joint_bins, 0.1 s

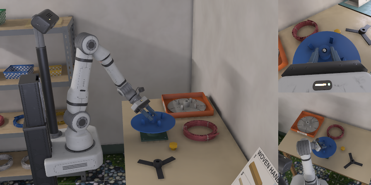R joints -23 9 142 -88 48 -36, 473 -1 113, 57 -56 -60, -70 -72 0, 38. Torso joints 395. Base. Camera 45 -1660 1002, 19 90 -40, 97 -23 -4

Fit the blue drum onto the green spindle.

128 134 130 121 128 138 1 128 128 128 128
